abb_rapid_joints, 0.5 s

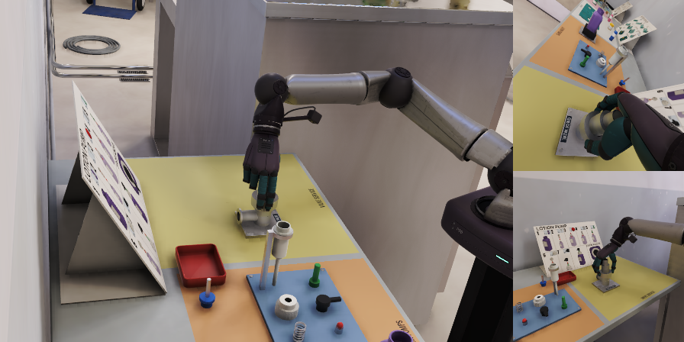R joints 78 75 88 69 -44 76 -64, 535 -289 75, 0 -1 -100, 62 79 -1, 51, tips 17 14 124, 24 80 125, 5 79 125, -10 43 56, -22 42 51. Torso joints 619. Base. Camera 1341 668 821, -55 -68 -48, -81 57 11
MoveAbsJ [77.9,75.5,88.3,69.1,-43.8,75.8,-63.8], vmax, fine, tool0;
g_MoveTo 50.8;
Set_thumb [16.9,13.7,124.4];
Set_index [23.8,79.7,125.2];
Set_middle [5.4,79.3,124.8];
Set_ring [-10.1,42.7,56.0];
Set_little [-21.9,41.8,51.0];
Set_torso [619.1];
Set_base [0.0,0.0,0.0];

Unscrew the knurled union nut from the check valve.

MoveAbsJ [71.1,78.0,89.0,57.9,-42.3,90.7,-81.7], vmax, fine, tool0;
g_MoveTo 66.4;
Set_thumb [15.1,5.1,124.4];
Set_index [24.0,87.6,125.2];
Set_middle [5.7,87.1,124.9];
Set_ring [-10.1,40.7,58.5];
Set_little [-21.9,41.3,53.0];
Set_base [0.0,-0.2,0.0];
